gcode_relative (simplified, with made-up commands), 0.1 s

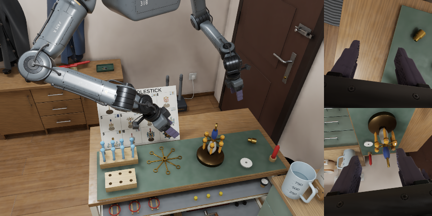R 350 -145 299, 21 58 -79, -94 34 0, 60. L 329 353 233, 15 30 -94, 90 -44 0, 60. Base. Camera 887 -681 1016, -58 52 -63, 66 75 2

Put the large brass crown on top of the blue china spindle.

M100 (base) -7.9 -10.1 -1.4
